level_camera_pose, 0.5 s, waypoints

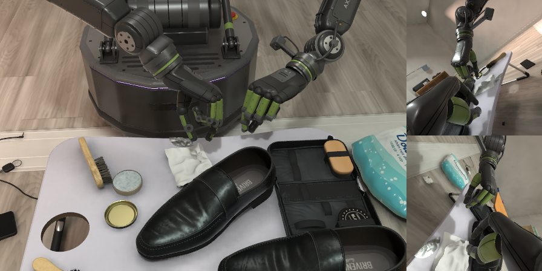R -4 559 617, 2 91 -41, 100 0 3, 5, tips 15 32 124, 16 61 125, 7 44 74, -10 40 66, -21 39 60. L 94 586 673, -37 85 -38, 69 53 50, 0, tips 15 -37 124, 16 -56 126, 6 -44 75, -10 -40 66, -22 -39 60. Camera 883, 0 67 74, 100 0 0
R499640404502591459600500503005t500500500i500500500m500500500r500500500l500500500 L524647418463585462569553550000t500500500i500500500m500500500r500500500l500500500

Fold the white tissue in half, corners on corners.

R497641401510595469598486488000t500505500i501495500 L524647418463585462569553550006t500506500i499495500m500500499
